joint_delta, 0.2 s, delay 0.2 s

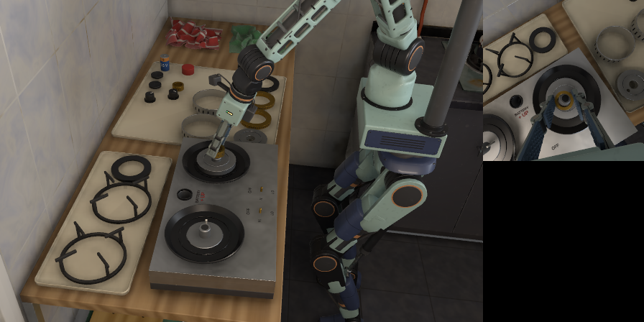R joints -55 30 -22 110 -7 29 55, 486 258 949, 32 -7 -95, -22 -98 0, 41. Torso joints 377. Base. Camera 302 1352 1785, 8 -78 -62, -99 -15 5

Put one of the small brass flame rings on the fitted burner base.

R504504502501501494498492 B500500500
